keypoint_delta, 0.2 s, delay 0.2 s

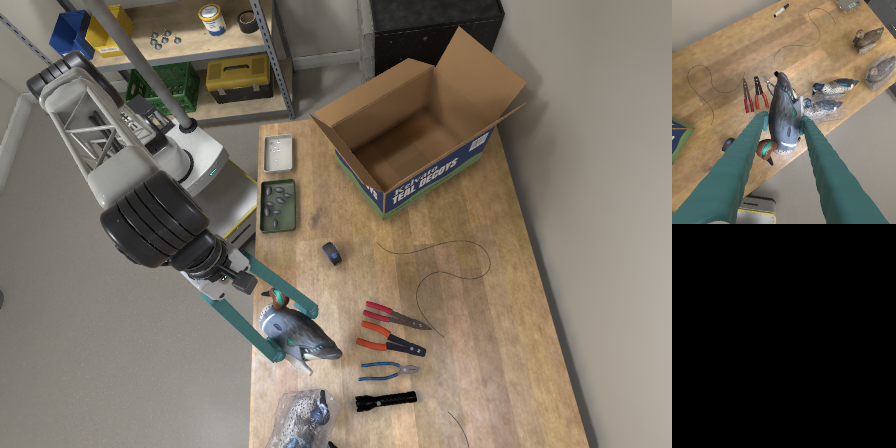R -177 765 83, 20 96 -22, -61 -5 -79, 83. Camera 1891, -10 92 38, 99 10 0

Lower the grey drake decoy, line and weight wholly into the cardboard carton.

R504479511497500491510500504
